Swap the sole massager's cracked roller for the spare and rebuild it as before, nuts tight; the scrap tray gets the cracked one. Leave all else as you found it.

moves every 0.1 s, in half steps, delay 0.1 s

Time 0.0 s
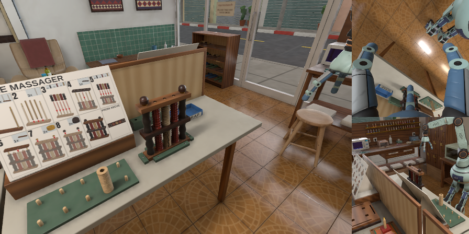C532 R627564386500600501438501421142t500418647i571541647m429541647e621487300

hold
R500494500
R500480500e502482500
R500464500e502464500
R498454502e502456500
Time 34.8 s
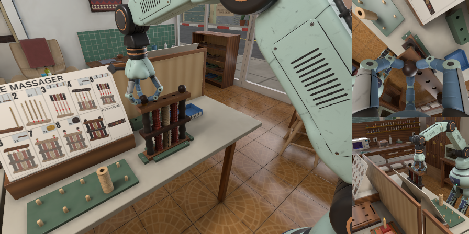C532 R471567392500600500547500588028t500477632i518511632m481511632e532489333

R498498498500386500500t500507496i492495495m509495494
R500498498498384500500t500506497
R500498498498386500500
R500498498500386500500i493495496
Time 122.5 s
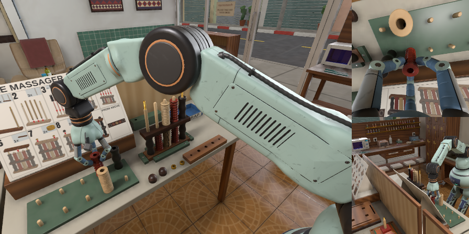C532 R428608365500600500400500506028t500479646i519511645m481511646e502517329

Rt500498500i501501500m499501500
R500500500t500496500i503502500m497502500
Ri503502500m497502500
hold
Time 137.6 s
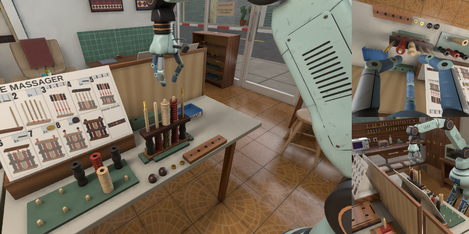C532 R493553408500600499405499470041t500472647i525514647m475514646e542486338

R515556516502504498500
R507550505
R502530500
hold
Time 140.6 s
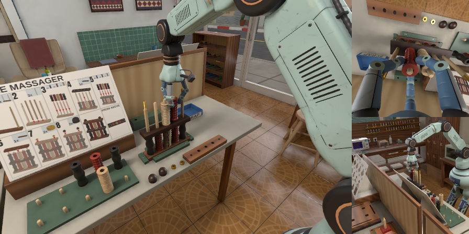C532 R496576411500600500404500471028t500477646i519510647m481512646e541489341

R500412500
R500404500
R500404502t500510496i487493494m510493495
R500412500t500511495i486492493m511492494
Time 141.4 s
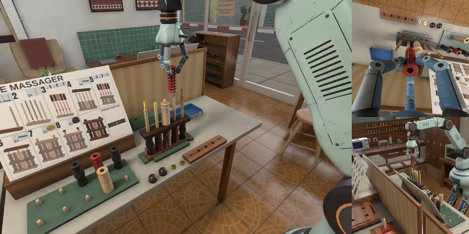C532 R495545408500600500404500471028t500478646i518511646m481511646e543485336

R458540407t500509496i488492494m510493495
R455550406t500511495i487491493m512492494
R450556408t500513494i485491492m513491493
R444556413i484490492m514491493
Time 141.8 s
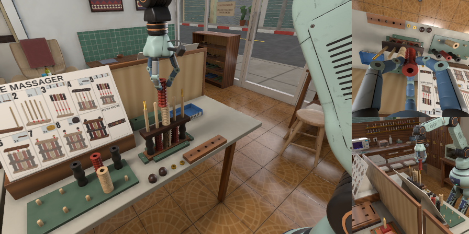C532 R486553389500600500404500471028t500478646i519511646m480511646e544479326

R435558419
R430558426
R425562434
R422568441
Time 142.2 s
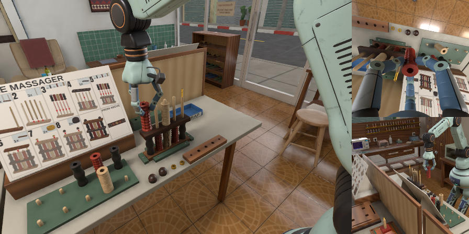C532 R471567370500600500404500471028t500478646i518511646m481511646e536481321

R428576450
R437588457
R457596470
R473598484
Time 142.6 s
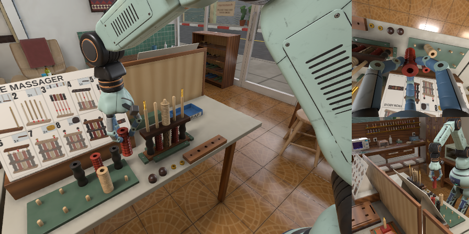C532 R456584359500600500404500471028t500478646i518510646m481511646e524488322

R489582492
R498556498
R500528500
Rt500511495i487491493m512492494
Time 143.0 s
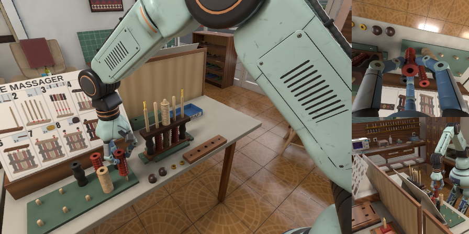C532 R453599358500600500404500471028t500478646i518510646m481511646e520493324

Rt500509497i490493495m509493496
R500500502
hold
Rt500510496
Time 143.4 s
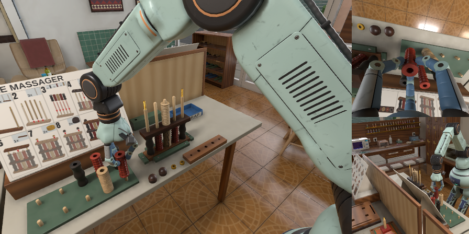C532 R453600358500600500404500471028t500477647i518510646m480511646e519493325

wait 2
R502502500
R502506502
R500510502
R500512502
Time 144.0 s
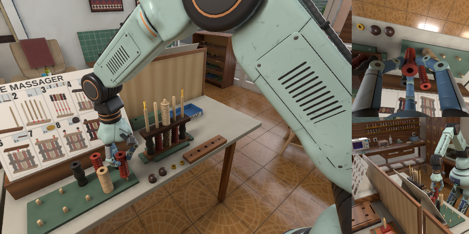C532 R454601358500600500404500471028t500477647i518510646m480511646e519493325

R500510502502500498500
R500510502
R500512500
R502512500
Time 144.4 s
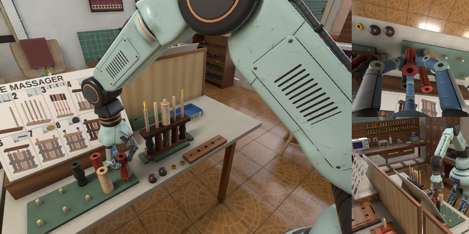C532 R454604358501600500404501471028t500478646i519510646m480510646e518495325

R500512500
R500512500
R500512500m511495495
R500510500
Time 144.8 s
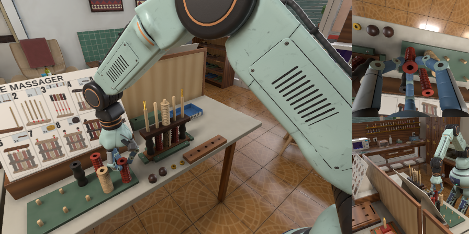C532 R454607358501600500404501471028t500478646i519510646m479510646e517496326

R500500500t500506498i493496497m508497497
Rt500502499i498499499m502499499
Rt500498500i501501500m499500500
Rt500496500i503502500m497501500
Rt500495500i504502500m496502500
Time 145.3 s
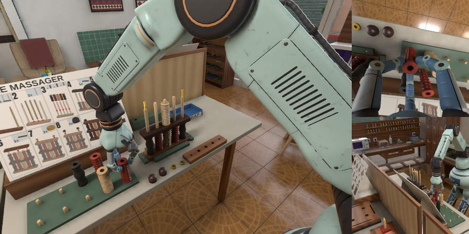C532 R454607358501600500404501471030t500477646i520510646m479511646e517496326

hold
Ri503502500m499501500
R498500500m500501500
R496500499i501502500
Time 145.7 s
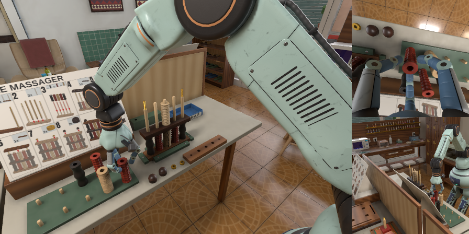C532 R454607358501600500404501471039t500472646i524512646m475512646e517496326

R495500497m500501500
R495500497
R500502500m500501501
R507502503
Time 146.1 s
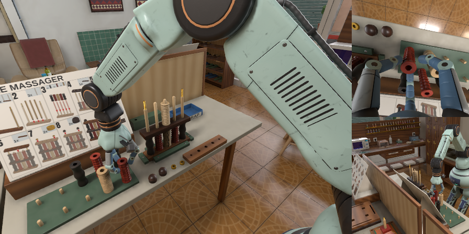C532 R453607358501600500404501471040t500472646i525514647m476513646e517496326

R511500506
R509500509
hold
R496502503
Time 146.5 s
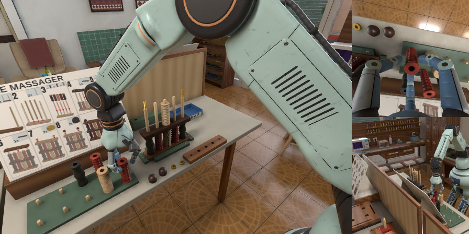C532 R455607359501600500404501471040t500472646i525514647m476514647e518496326

R490502501
R490502501
hold
R500500498
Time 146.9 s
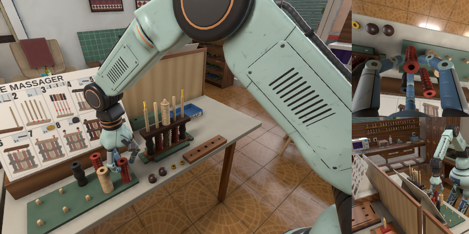C532 R453607360501600500404501471040t500472646i525514647m476514647e517497326

R503500493
R505502491
R507502491
R507500493
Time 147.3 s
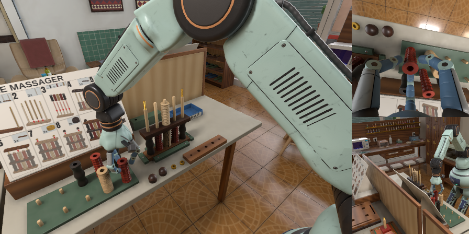C532 R454608358501600500404501471040t500472646i525514647m476514647e517496326

hold
R500502500
R497502505
R495502507
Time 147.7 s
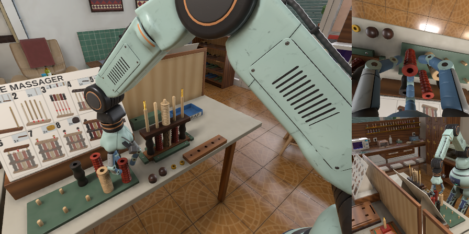C532 R454608358501600500404501471040t500472646i525514647m476514647e517496326

hold
hold
hold
hold
hold
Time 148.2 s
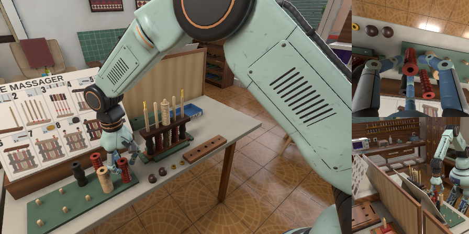C532 R454608358501600500404501471040t500472646i525514647m476514647e517496326

hold
R500486500
R500472500
R500462500
R500456502
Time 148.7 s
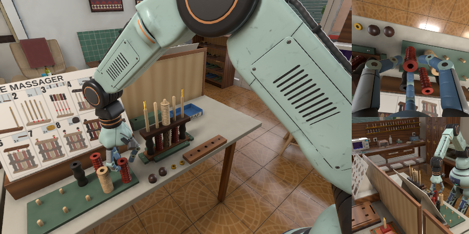C532 R454604358501600500404501471040t500472646i525514647m476514647e518495325

R505430505500502500500
R514408510498504500500
R532400522498506500500
R549404533500508500500
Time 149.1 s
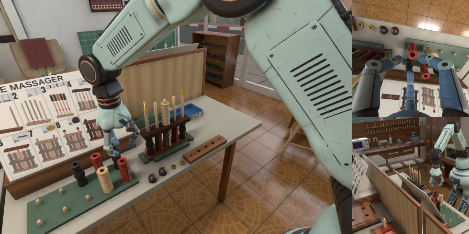C532 R457585361500600500403500474040t500472646i525514647m476514647e526487323

R568416546500508500500
R577430557500506498500
R573440570500506498500
R567442581500506498500
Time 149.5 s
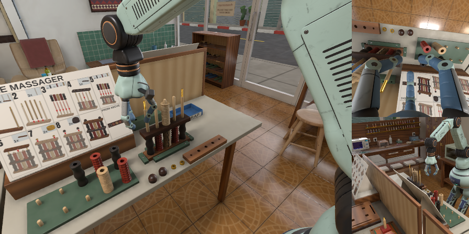C532 R471570371500600500402500478040t500472646i525514647m476514647e536481322

R558444592500506500500
R547448596500506500500
R539460595500508498500
R532476590500508498500
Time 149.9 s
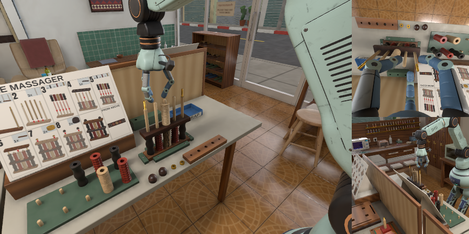C532 R483558391499600499401499483040t500472646i525514647m476514647e541481327

R523504569502506500500
R515528548502504500500
R508542525
R503546508500502500500
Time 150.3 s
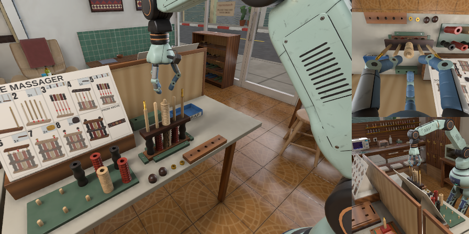C532 R488561405500600499401500487040t500472646i525514647m476514647e539487337

R500530500
hold
hold
hold
hold
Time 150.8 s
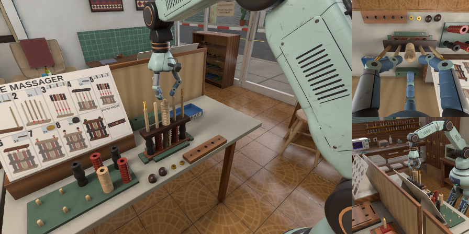C532 R488565405500600499401499488040t500472646i525514647m476514647e539488337

R500524498
R502546498502502500500
R502550500
R500542500
